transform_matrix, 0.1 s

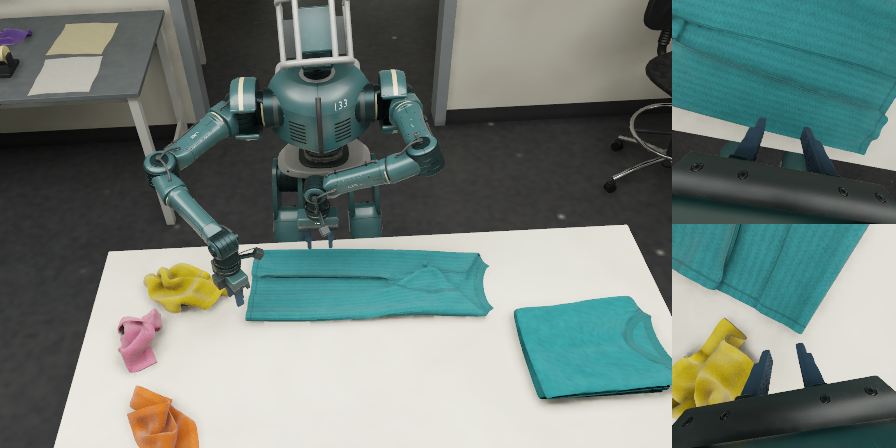R 524 -248 883, -1 0 -100, 79 61 -1, 34. L 354 -16 896, 1 0 -100, 0 -100 0, 49. Base. Camera 1646 47 2281, -70 -1 -71, 3 100 -4
right matrix: -0.611 0.792 -0.008 0.524 0.792 0.611 -0.003 -0.248 0.002 -0.008 -1.000 0.883; gripper: 0.034
left matrix: 1.000 0.001 0.006 0.354 0.001 -1.000 -0.003 -0.016 0.006 0.003 -1.000 0.896; gripper: 0.049
base: 0.000 0.000 0.000

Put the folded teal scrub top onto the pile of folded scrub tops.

right matrix: -0.729 0.684 -0.007 0.524 0.684 0.729 0.000 -0.240 0.005 -0.005 -1.000 0.878; gripper: 0.037
left matrix: 1.000 0.000 0.002 0.349 0.000 -1.000 -0.009 -0.047 0.002 0.009 -1.000 0.889
